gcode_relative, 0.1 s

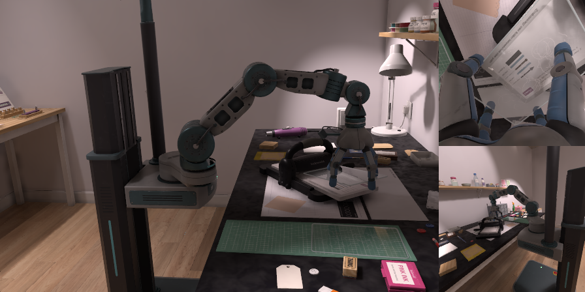R 639 -78 85, 2 -4 -100, 83 56 -1, 149, tips 0 -83 158, 110 0 150, 0 85 158, -70 0 164. Base. Camera 418 -1303 534, -15 95 -27, 99 15 -5

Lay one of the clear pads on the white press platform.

G91 G1 X-3.2 Y4.6 Z-4.1 A0.0 B0.0 C0.0 S133.7
